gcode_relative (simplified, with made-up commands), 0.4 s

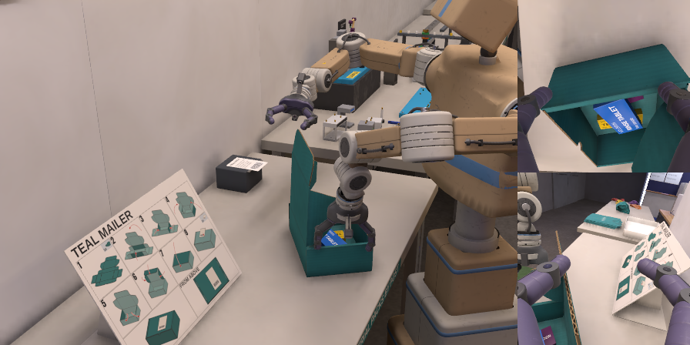R 468 -135 1137, 39 92 -9, 92 -38 12, 66, tips 0 -41 146, 0 41 146. L 378 76 891, -3 -31 -95, 98 -22 4, 105, tips 0 62 146, 0 -60 146. Base. Camera 762 1340 1662, -13 -91 -40, -99 16 -3

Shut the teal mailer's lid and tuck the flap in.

T1 G91 G1 X0.0 Y2.6 Z0.4 A0.0 B0.0 C0.0 S66.4
T2 G91 G1 X0.0 Y0.0 Z0.0 A0.0 B0.0 C0.0 S90.0
T2 M100 (thumb) 0.0 -2.2 0.1
